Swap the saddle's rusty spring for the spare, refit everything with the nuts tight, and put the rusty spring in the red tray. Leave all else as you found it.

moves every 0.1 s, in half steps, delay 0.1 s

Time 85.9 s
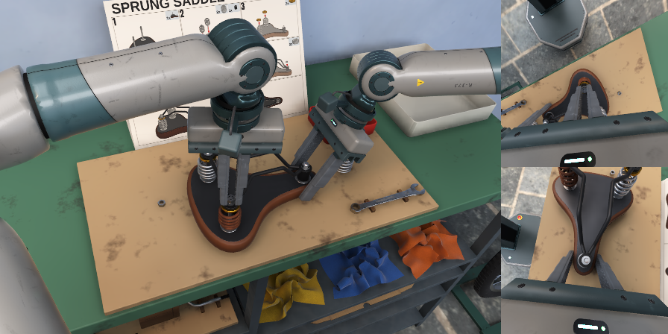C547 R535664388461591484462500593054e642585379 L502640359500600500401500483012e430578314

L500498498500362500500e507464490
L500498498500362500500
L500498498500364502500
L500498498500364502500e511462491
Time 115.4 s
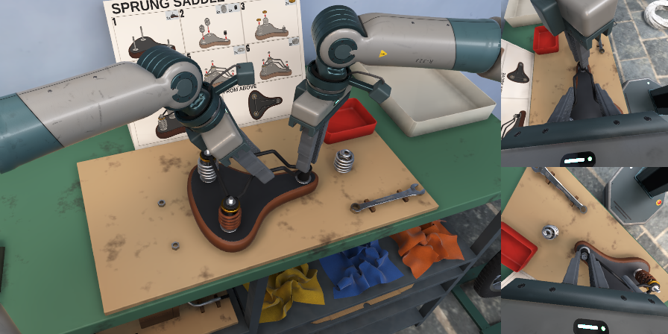C547 R537648389500600500443500418020e622584384 L515642380554582521538499407050e419585306

R502498498500524500500
R502498498500568500500
R500498498500606500500e498482496
R500498498500626500500
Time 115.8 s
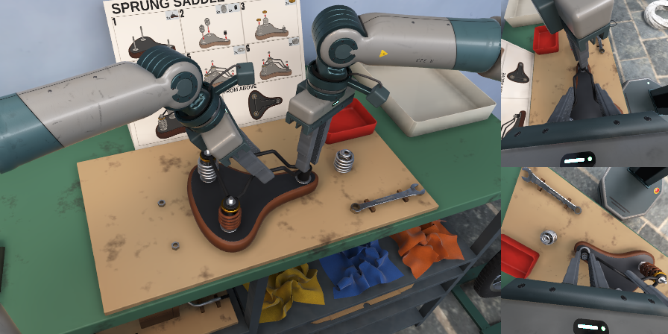C547 R537648389500600500426500433020e622583384 L515642380554582521538499407050e419585306

R500498496500632500500
R500498496500634500500
R500500498500634500500e492480495
R500498498500634500500
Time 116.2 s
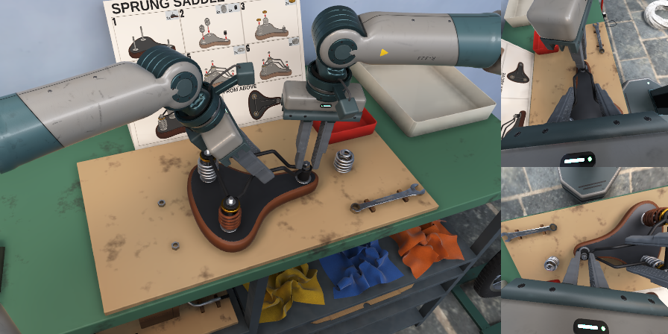C547 R537648389500600500400500505020e622579383 L515642380554582521538499407050e419585306

R500498498500636500500
R502498498500636500500e494476494
R502498498500634500500
R500496500500634500500
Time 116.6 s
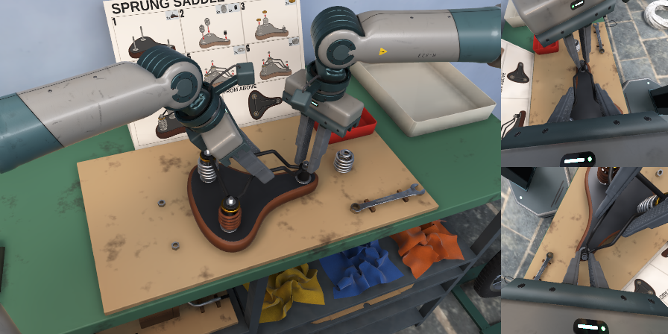C547 R537648389500600500435500576020e622575381 L515642380554582521538499407050e419585306

R500498498500634500500e493474492
R500498498500634500500
R500498498502634500500
R500498498502634500500e493472490
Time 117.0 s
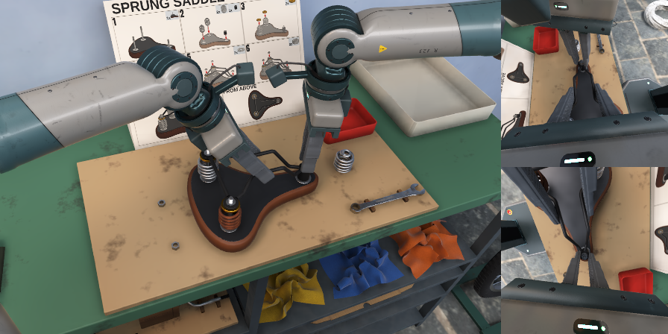C547 R537648389500600500509500600020e621570380 L515642380554582521538499407050e419585306

R500500498500636500500
R500498498500636500500
R502498498500636500500e489470487
R500498498500634500500
